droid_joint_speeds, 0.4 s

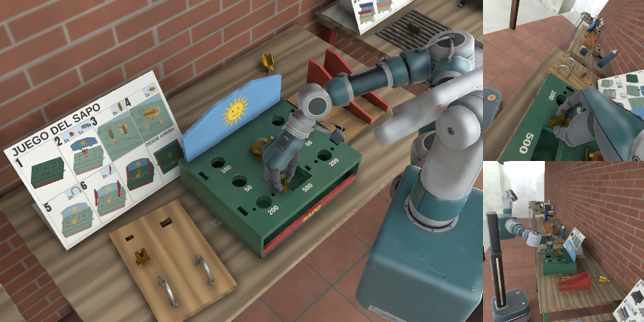R joints 77 84 -95 124 104 -44 -36, 381 -205 131, -5 4 -100, 41 91 2, 16, tips 15 29 125, 24 59 126, 7 61 125, -10 43 56, -22 42 51. Torso joints 685. Base. Camera 90 528 1152, 31 -56 -77, -88 -47 -1

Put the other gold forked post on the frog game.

[0.01, 0.00, 0.01, 0.00, 0.01, -0.02, 0.00, 0.70, -0.001, -0.005, -0.002, 0.002, 0.011, -0.002, 0.000, 0.010, 0.000, 0.000, -0.003, 0.015, 0.001, -0.004, 0.014, 0.000, 0.000, 0.000, 0.000]
